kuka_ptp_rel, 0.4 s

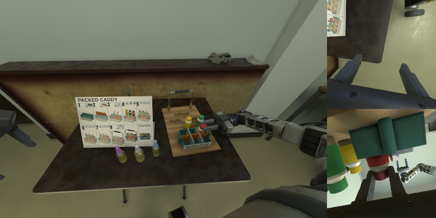R joints 25 63 -51 59 -18 86 -121, 398 -343 88, 18 97 -14, -98 19 0, 26. L joints 98 71 -88 118 -84 97 -62, 370 301 241, 0 0 -100, -94 33 0, 75. Torso joints 396. Base. Head -19 41. Camera 120 -28 527, 71 -25 -66, -33 -95 0

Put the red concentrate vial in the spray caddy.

R: PTP_REL {A1 0.07, A2 -0.34, A3 -0.06, A4 -0.54, A5 -0.15, A6 0.22, A7 -0.15}
R: GRIP(0.0)
L: PTP_REL {A1 0.00, A2 -0.06, A3 0.00, A4 -0.05, A5 0.01, A6 0.02, A7 0.01}
